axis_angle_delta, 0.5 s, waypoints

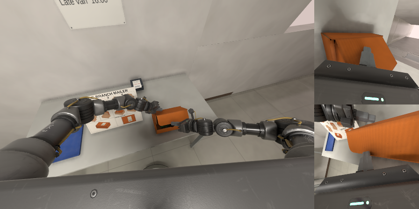R 423 -133 978, 44 66 -61, 52 -74 -43, 0. L 569 -63 933, 22 -69 -69, 2 -70 71, 0. Base. Head -4 54. Camera 123 -5 1616, 59 -4 -81, -7 -100 0

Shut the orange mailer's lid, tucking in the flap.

right position: 0.8 0.1 -4.3; rotation: 0.25 -0.83 -0.50 0.8; gripper: 0.0
left position: -0.6 -0.1 -0.5; rotation: -0.13 0.69 -0.71 0.3
base: 0.0 0.0 0.0
